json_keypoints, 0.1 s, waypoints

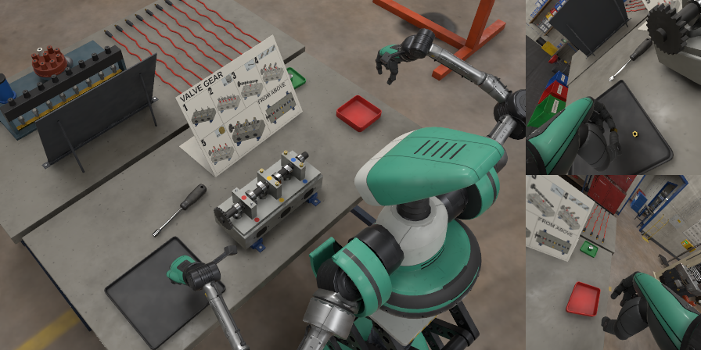R 472 -400 252, -1 0 -100, 97 -26 -1, 22, tips 15 21 124, 16 72 125, 6 44 74, -10 40 66, -21 39 60. L 390 438 61, 0 -1 -100, -100 -6 0, 0, tips 17 -35 106, 19 -56 108, 7 -45 63, -10 -42 56, -22 -42 51. Base. Camera -256 697 1404, 47 -38 -80, -65 -76 -2
{"right": {"points": [472.6, -400.0, 371.9, 451.4, -394.6, 252.0, 492.3, -405.5, 251.8], "thumb": [15.2, 20.7, 124.3], "index": [15.6, 72.4, 125.1], "middle": [6.1, 43.7, 74.0], "ring": [-9.6, 39.8, 66.3], "little": [-20.8, 39.0, 60.0]}, "left": {"points": [390.6, 438.1, 180.9, 380.3, 436.9, 60.9, 400.6, 438.1, 60.8], "thumb": [17.3, -34.9, 105.8], "index": [18.7, -55.6, 107.8], "middle": [6.6, -44.9, 63.0], "ring": [-10.4, -42.2, 56.0], "little": [-22.0, -41.6, 51.0]}, "base": [0.0, 0.0, 0.000]}

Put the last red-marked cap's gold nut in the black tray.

{"right": {"points": [472.5, -400.9, 372.2, 451.2, -395.6, 252.3, 492.1, -406.4, 252.1], "thumb": [15.2, 20.8, 124.3], "index": [15.6, 72.5, 125.1], "ring": [-9.8, 39.9, 66.1], "little": [-21.3, 39.1, 59.9]}, "left": {"points": [386.5, 446.4, 136.9, 376.5, 445.2, 16.8, 397.4, 446.4, 16.9], "thumb": [17.8, -39.0, 104.1], "index": [19.6, -50.7, 105.3], "middle": [6.6, -45.0, 63.0], "ring": [-9.6, -41.6, 56.4], "little": [-21.3, -40.9, 51.2]}, "base": [-0.1, 0.6, 0.000]}
